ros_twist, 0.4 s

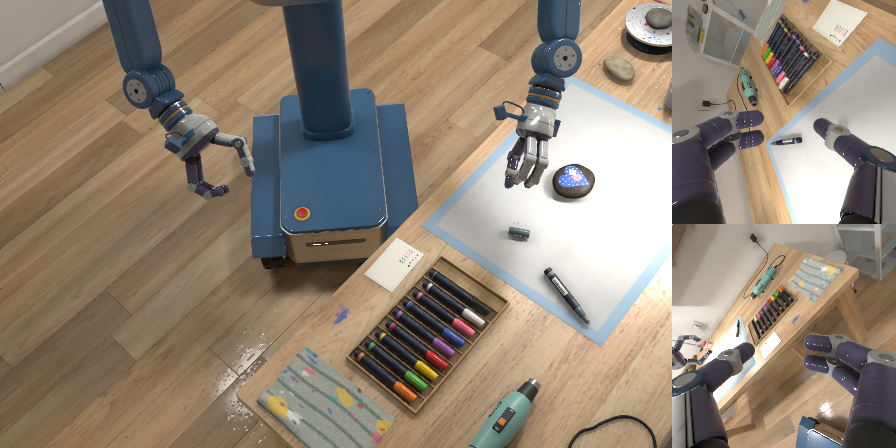R 648 -139 979, 62 58 -52, 22 -77 -59, 51, tips 0 -41 140, 12 27 131, -12 27 131. L 660 374 925, 70 -35 -62, -68 -8 -73, 52, tips 0 41 141, 12 -28 131, -12 -28 131. Camera 1429 87 1984, -56 -4 -83, 5 100 -8

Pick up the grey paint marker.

right_twist: {linear: {x: 0.016, y: 0.087, z: 0.026}, angular: {x: 0.07, y: 0.45, z: 0.01}}
right_gripper: {position: 0.033}
right_thumb: {thumb_x: 0.000, thumb_y: 0.029, thumb_z: -0.015}
right_index: {index_x: 0.000, index_y: 0.000, index_z: 0.000}
right_middle: {middle_x: 0.000, middle_y: 0.000, middle_z: 0.000}
left_twist: {linear: {x: 0.080, y: 0.067, z: -0.019}, angular: {x: 1.01, y: 0.06, z: -0.59}}
left_gripper: {position: 0.033}
left_thumb: {thumb_x: 0.000, thumb_y: -0.030, thumb_z: -0.019}
left_index: {index_x: 0.000, index_y: 0.000, index_z: 0.000}
left_middle: {middle_x: 0.000, middle_y: 0.000, middle_z: 0.000}
